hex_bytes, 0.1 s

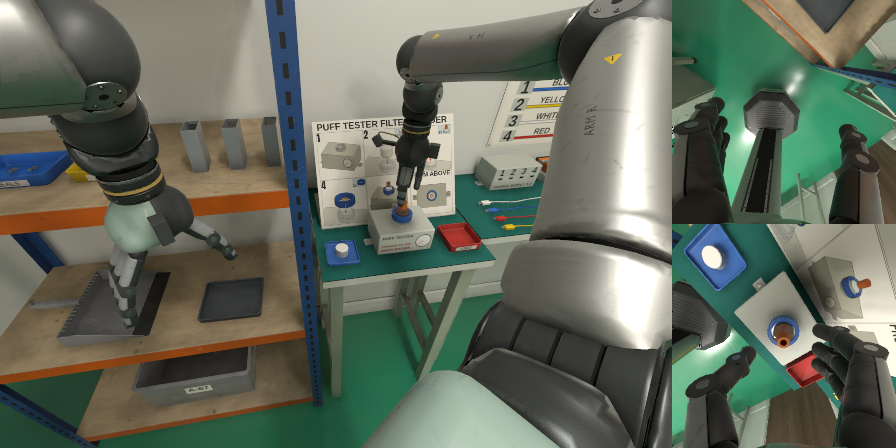R 173 405 627, 0 100 1, 37 -1 93, 65, tips 0 -42 145, 23 40 146, 0 40 146, -23 40 146. L -224 330 283, 0 100 0, 74 0 68, 126, tips 0 76 145, 23 -74 147, 0 -74 147, -23 -74 147. Base. Camera 567, 0 63 77, 100 0 0

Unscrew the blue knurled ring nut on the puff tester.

7FE7FC8348008008007DE80080C7FF8008008008008008008007F4800800800800800800800000800800800800800800800800800800800800800800800
